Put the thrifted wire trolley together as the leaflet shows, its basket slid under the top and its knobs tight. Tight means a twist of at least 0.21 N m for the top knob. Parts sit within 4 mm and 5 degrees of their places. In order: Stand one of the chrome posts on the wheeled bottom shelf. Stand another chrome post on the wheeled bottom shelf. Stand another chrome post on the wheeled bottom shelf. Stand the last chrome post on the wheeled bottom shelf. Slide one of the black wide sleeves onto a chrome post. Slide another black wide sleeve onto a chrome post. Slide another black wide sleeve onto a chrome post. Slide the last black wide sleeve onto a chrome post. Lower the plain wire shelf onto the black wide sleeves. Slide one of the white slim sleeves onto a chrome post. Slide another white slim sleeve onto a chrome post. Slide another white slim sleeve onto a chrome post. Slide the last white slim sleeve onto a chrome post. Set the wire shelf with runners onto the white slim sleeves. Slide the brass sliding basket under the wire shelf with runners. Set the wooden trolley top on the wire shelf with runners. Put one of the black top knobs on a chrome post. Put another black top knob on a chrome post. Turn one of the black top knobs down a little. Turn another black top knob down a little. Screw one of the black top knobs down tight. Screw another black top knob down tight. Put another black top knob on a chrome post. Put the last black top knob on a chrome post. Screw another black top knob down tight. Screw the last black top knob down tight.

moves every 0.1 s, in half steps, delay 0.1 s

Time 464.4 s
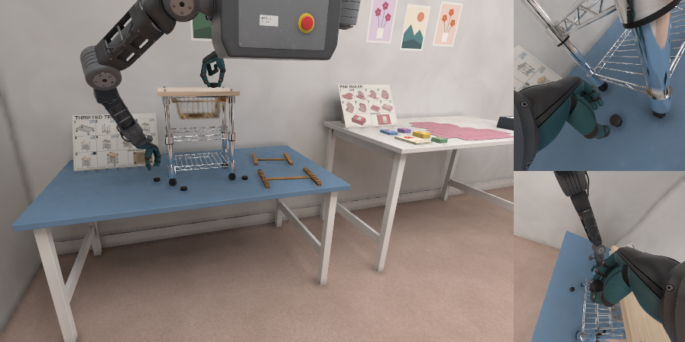C519 R458514541500600500400500506022t515527624i523563625m506564625r490543555e557450591 L380613572500600500478500402043t515482624i523424625m506425625r490460566e382504484

R505420518501474499500
R507466538500456497500
R507500549499440499500
R508524558497434500500
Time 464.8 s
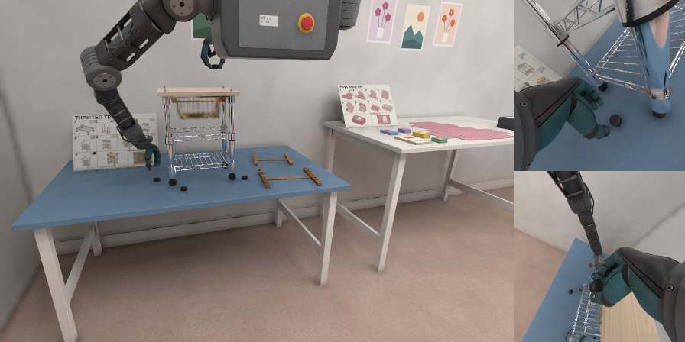C519 R459501546501600500401501484022t515527624i523563625m505564625r490543555e563442590 L380614572500600500478500402043t515482624i523424625m506425625r490460566e382505484

R509530559500432500500e515590508
R509534562500430500500e503598505
R510536565499424499500
R511536569499420499500
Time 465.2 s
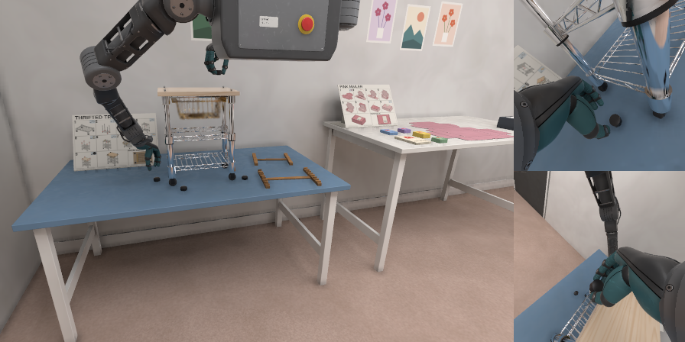C519 R461506558500600500419500441022t515527624i523563625m505564625r490543555e567457592 L380614572500600500478500402043t515482624i523424625m506425625r490460566e382505484

R510538570500416500500
R510538567500418500500
R508536566500422500500e436518491
R508530558501434499500e439506491
